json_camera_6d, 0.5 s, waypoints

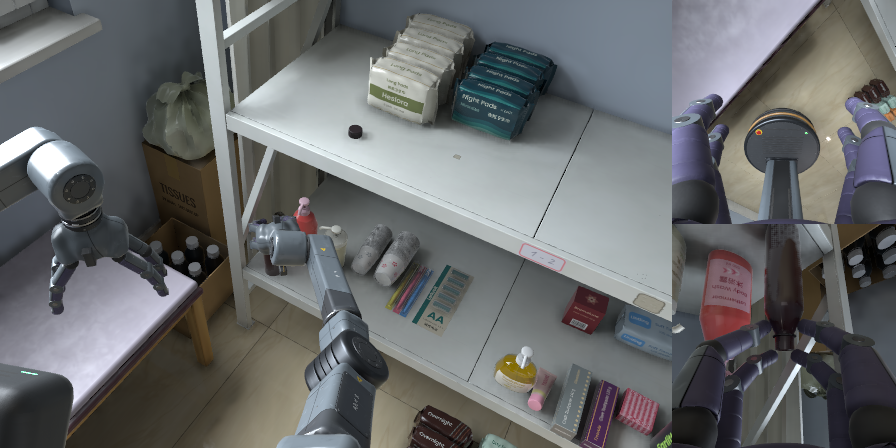R -173 14 1533, -24 -15 96, -96 16 -22, 32, tips 22 -25 177, 22 27 177, -22 18 176, -22 -18 176. L -399 113 1006, -5 68 73, 97 -15 21, 151, tips 22 88 176, 22 -88 176, -22 -88 176, -22 88 176. Camera 1299, 5 -68 -73
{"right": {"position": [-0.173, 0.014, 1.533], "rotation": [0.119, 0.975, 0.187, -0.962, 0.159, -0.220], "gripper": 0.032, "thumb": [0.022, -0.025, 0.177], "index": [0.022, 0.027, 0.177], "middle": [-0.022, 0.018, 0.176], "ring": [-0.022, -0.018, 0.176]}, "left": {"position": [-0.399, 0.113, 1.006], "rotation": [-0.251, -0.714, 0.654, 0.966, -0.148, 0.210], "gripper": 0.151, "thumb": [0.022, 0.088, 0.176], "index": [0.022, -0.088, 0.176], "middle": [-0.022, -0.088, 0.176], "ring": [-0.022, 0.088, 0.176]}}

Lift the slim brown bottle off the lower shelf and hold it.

{"right": {"position": [-0.174, 0.015, 1.533], "rotation": [0.119, 0.975, 0.186, -0.962, 0.160, -0.220], "gripper": 0.013, "thumb": [0.022, 0.002, 0.166], "index": [0.022, -0.009, 0.160], "middle": [-0.022, -0.007, 0.163], "ring": [-0.022, 0.008, 0.162]}, "left": {"position": [-0.399, 0.113, 1.007], "rotation": [-0.251, -0.714, 0.654, 0.967, -0.148, 0.210], "gripper": 0.151, "thumb": [0.022, 0.088, 0.176], "index": [0.022, -0.088, 0.176], "middle": [-0.022, -0.088, 0.176], "ring": [-0.022, 0.088, 0.176]}}
